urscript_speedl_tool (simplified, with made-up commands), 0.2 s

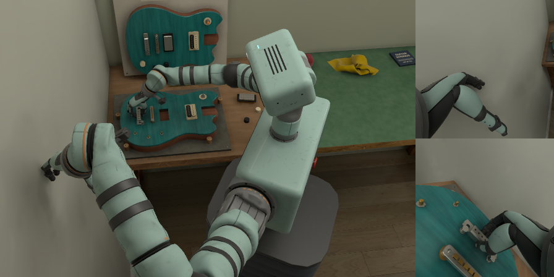R -257 1168 1108, 0 100 1, -98 0 -18, 12, tips 12 28 104, 16 53 104, 4 53 105. L -258 680 456, 0 100 0, 92 0 -39, 81, tips 13 10 103, 18 -89 104, 4 -90 105. Base. Camera 1223, 1 76 65, 100 -2 0

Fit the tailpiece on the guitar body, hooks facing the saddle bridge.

right: speedl(in_tool([-0.001, -0.019, 0.001, 0.00, 0.00, 0.00]), a=5)
right: rq_move(254)
right: set_thumb([0.000, 0.000, 0.000])
right: set_index([0.000, 0.000, 0.000])
right: set_middle([0.000, 0.000, 0.000])
left: speedl(in_tool([0.000, 0.002, -0.001, 0.00, 0.00, 0.00]), a=5)
left: rq_move(0)
left: set_thumb([0.000, 0.000, 0.000])
left: set_index([0.000, 0.000, 0.000])
left: set_middle([0.000, 0.000, 0.000])
set_base([0.000, 0.000, 0.00])
